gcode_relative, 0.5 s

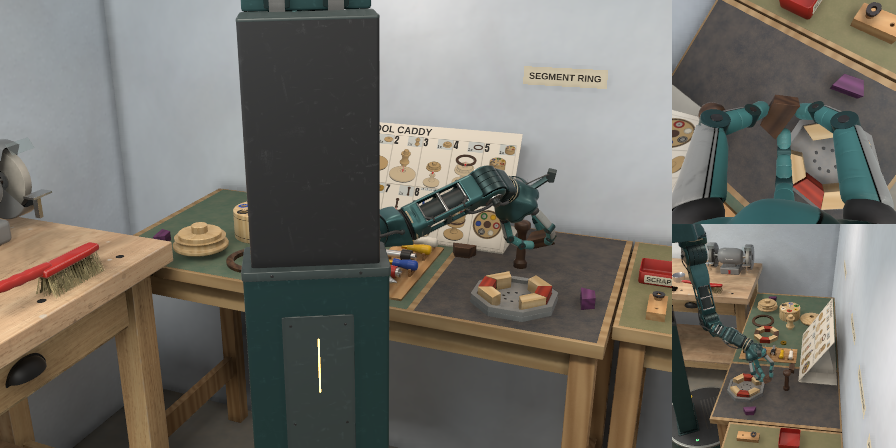R 263 -492 117, 21 -54 -81, -85 31 -43, 34, tips 0 -29 153, 20 12 152, -20 12 152. Base. Camera -1321 22 760, 94 -4 -35, -6 -100 -2

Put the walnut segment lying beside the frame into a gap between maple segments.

G91 G1 X-82.4 Y60.5 Z1.8 A-6.0 B4.5 C-1.6 S18.9
